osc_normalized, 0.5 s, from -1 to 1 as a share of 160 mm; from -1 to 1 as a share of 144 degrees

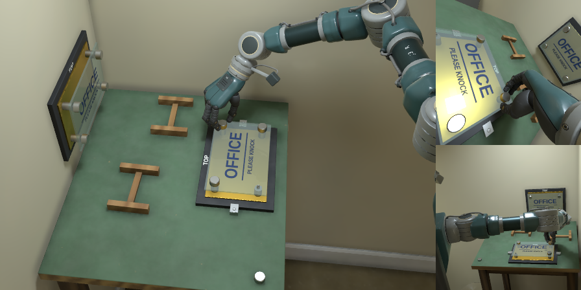R 360 -600 908, -1 0 -100, 93 37 -1, 26, tips 15 26 124, 24 67 125, 6 67 125, -10 40 66, -21 39 59. Base. Camera 597 399 1919, -15 -67 -73, -98 21 1

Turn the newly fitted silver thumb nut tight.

[0.007, 0.001, 0.003, 0.000, -0.002, 0.062, 0.47, 0.000, 0.000, 0.000, 0.000, 0.000, 0.000, 0.000, 0.000, 0.000, 0.000, 0.000, 0.000, 0.000, 0.000, 0.000, 0.000, 0.000, 0.000]
